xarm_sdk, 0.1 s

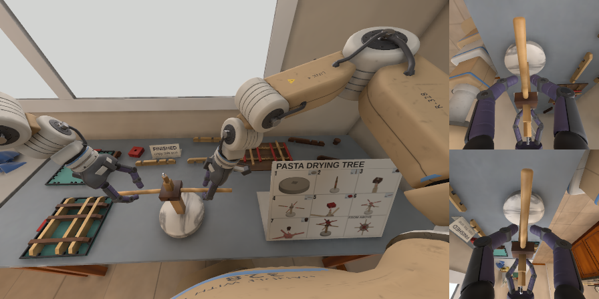R 343 -37 198, 11 39 -92, -97 26 0, 20, tips 0 -18 146, 0 18 146. L 398 166 198, -11 -38 -92, 96 -28 0, 20, tips 0 19 146, 0 -18 146. Base. Camera 98 -23 614, 67 -21 -72, -29 -96 0
right.set_servo_cartesian([343.1, -36.9, 197.6, -179.9, 23.7, -105.0])
right.set_gripper_position(134)
right.move_thumb(0.0, -18.5, 145.7)
right.move_index(0.0, 18.0, 145.9)
left.set_servo_cartesian([397.6, 165.9, 197.7, 180.0, 23.4, 73.8])
left.set_gripper_position(136)
left.move_thumb(0.0, 18.6, 145.8)
left.move_index(0.0, -18.2, 146.2)
base.move(0.0, 0.0, 0.0)

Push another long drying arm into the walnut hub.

right.set_servo_cartesian([341.5, -43.5, 228.9, -179.8, 23.7, -105.0])
right.set_gripper_position(149)
right.move_thumb(0.0, -19.6, 146.2)
right.move_index(0.0, 18.8, 146.4)
left.set_servo_cartesian([399.8, 172.4, 229.2, 180.0, 23.4, 73.8])
left.set_gripper_position(141)
left.move_thumb(0.0, 18.5, 145.9)
left.move_index(0.0, -18.8, 146.3)
base.move(0.0, 0.2, 0.0)
